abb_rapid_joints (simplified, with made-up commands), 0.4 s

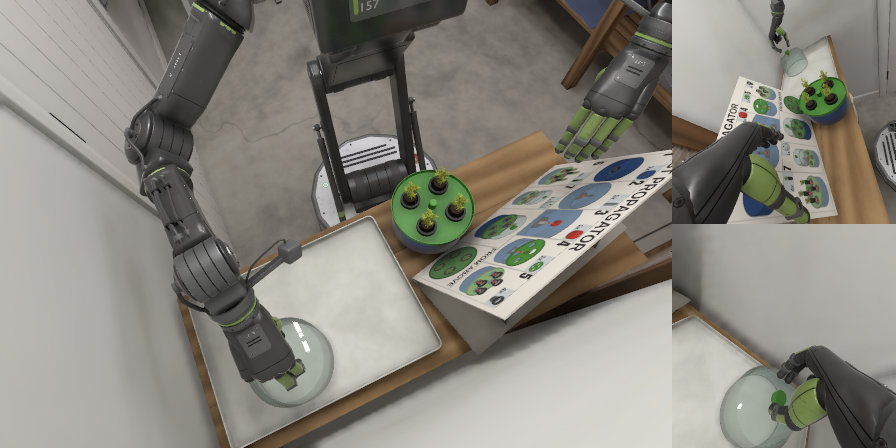R joints 45 49 -32 88 55 -71 8, 577 -339 163, -1 0 -100, 98 20 0, 36, tips 15 21 125, 24 73 126, 7 73 125, -10 40 66, -22 39 60. L joints 27 79 -24 130 90 -63 -9, 363 248 218, 1 1 -100, -60 80 0, 96, tips 15 12 123, 21 -106 124, 4 -106 125, -13 -107 122, -28 -104 102. Torso joints 464. Base. Camera 654 -213 811, -38 2 -93, 27 96 -9
T_ROB_R: MoveAbsJ [44.9,49.2,-31.9,87.7,55.4,-70.8,7.8], v10, fine, tool0;
T_ROB_R: g_MoveTo 36.2;
T_ROB_R: Set_thumb [14.9,21.4,124.6];
T_ROB_R: Set_index [23.6,72.6,125.6];
T_ROB_R: Set_middle [6.5,72.7,125.3];
T_ROB_R: Set_ring [-9.7,40.0,65.6];
T_ROB_R: Set_little [-21.7,39.1,59.5];
T_ROB_L: MoveAbsJ [27.4,78.6,-24.1,130.3,89.6,-62.7,-9.1], v10, fine, tool0;
T_ROB_L: g_MoveTo 96.0;
T_ROB_L: Set_thumb [15.1,12.0,123.1];
T_ROB_L: Set_index [21.1,-105.7,124.2];
T_ROB_L: Set_middle [4.0,-106.2,125.3];
T_ROB_L: Set_ring [-12.5,-106.9,121.5];
T_ROB_L: Set_little [-28.1,-104.4,102.2];
Set_torso [464.4];
Set_base [0.0,0.0,0.0];

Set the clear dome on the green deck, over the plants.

T_ROB_R: MoveAbsJ [45.5,48.7,-31.7,83.8,54.8,-69.4,6.6], v60, fine, tool0;
T_ROB_R: g_MoveTo 36.5;
T_ROB_R: Set_thumb [15.0,21.7,124.7];
T_ROB_R: Set_index [23.5,72.6,125.5];
T_ROB_R: Set_middle [6.5,72.7,125.2];
T_ROB_R: Set_ring [-9.7,40.0,65.7];
T_ROB_R: Set_little [-21.4,39.3,58.8];
Set_base [-0.1,-0.1,0.0];
